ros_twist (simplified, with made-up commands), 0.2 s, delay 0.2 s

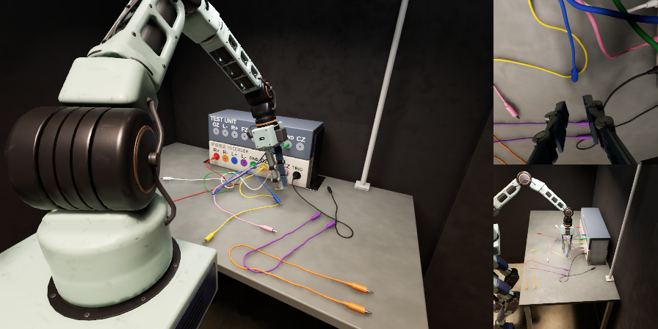R 557 -115 87, -10 -33 -94, 97 -26 -1, 26. Base. Camera -157 -224 444, 88 28 -39, 31 -95 3

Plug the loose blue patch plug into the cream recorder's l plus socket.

twist: {linear: {x: 0.029, y: 0.037, z: -0.074}, angular: {x: 0.56, y: -0.20, z: -0.41}}
gripper: {position: 0.023}
cmd_vel: {linear: {x: 0.000, y: 0.000}, angular: {z: 0.00}}
